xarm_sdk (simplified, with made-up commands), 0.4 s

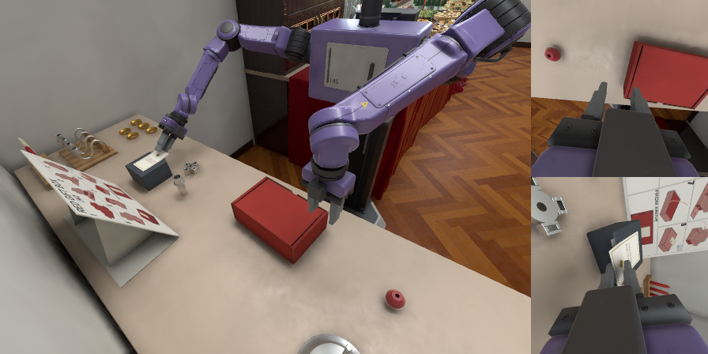R 619 -531 870, 82 0 -58, 58 0 82, 18. L 604 164 953, 0 0 -100, -9 -100 0, 44. Base. Camera 945 313 1393, -55 -51 -67, -62 78 -9
right.set_servo_cartesian([619.1, -530.6, 869.6, 125.1, 0.0, 89.9])
right.set_gripper_position(163)
left.set_servo_cartesian([604.0, 164.2, 952.9, 180.0, 0.1, -5.0])
left.set_gripper_position(400)
base.move(0.0, 0.0, 0.0)

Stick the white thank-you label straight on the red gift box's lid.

right.set_servo_cartesian([619.2, -530.7, 869.3, 125.1, 0.0, 90.0])
right.set_gripper_position(0)
left.set_servo_cartesian([604.1, 164.1, 952.9, 180.0, 0.1, -5.0])
